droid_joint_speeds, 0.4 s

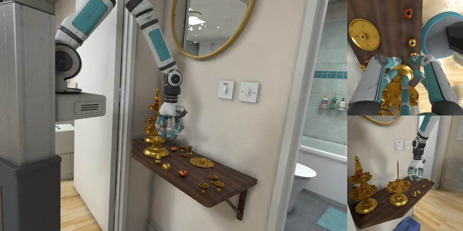R joints 39 23 126 5 29 -142, 401 -259 149, 5 1 -100, -17 99 0, 39, tips 0 -28 147, 26 -8 147, 16 22 146, -16 23 147, -26 -9 147. Torso joints 732. Base. Camera -397 -694 384, 87 46 -16, 48 -87 9

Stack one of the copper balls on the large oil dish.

[0.34, 0.38, -0.13, -0.26, -0.33, 0.53, 0.75, 0.000, 0.000, 0.000, 0.000, 0.000, 0.000, 0.000, 0.000, 0.000, 0.000, 0.000, 0.000, 0.000, 0.000, 0.000, 0.000, 0.000, 0.000, 0.000]
